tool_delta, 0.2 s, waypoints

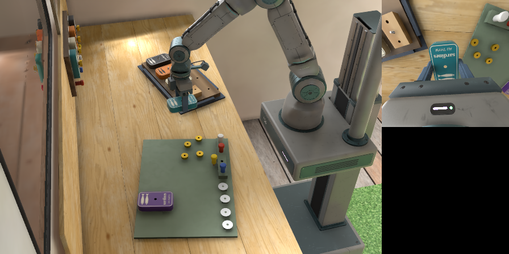R -43 1058 1335, 0 100 -1, 34 -1 -94, 59. Base. Camera 1174, -1 66 75, 100 1 0

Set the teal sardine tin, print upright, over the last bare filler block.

R534453500501501491498 B500500500
